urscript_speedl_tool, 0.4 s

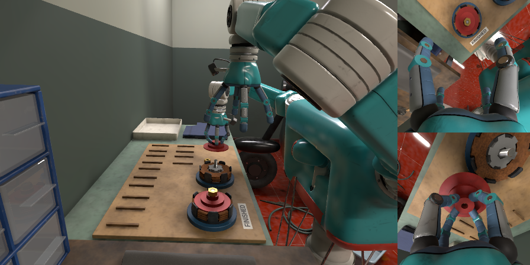R 84 332 922, 0 100 1, -99 0 11, 28, tips 0 -19 122, 21 0 122, 0 23 122, -20 0 122. L 96 131 526, 0 100 0, 3 0 100, 126, tips 0 73 123, 73 0 123, 0 -73 123, -73 0 123. Base. Camera 1223, 1 31 95, 100 -2 0

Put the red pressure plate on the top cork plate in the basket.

speedl(in_tool([0.209, -0.002, 0.003, 0.00, 0.00, 0.00]), a=5) # right
rq_move(228) # right
set_thumb([0.000, 0.000, 0.000]) # right
set_index([0.000, 0.000, 0.000]) # right
set_middle([0.000, 0.000, 0.000]) # right
set_ring([0.000, 0.000, 0.000]) # right
speedl(in_tool([0.000, 0.000, 0.000, 0.00, 0.00, 0.00]), a=5) # left
rq_move(0) # left
set_thumb([0.000, 0.000, 0.000]) # left
set_index([0.000, 0.000, 0.000]) # left
set_middle([0.000, 0.000, 0.000]) # left
set_ring([0.000, 0.000, 0.000]) # left
set_base([0.000, 0.000, 0.000])
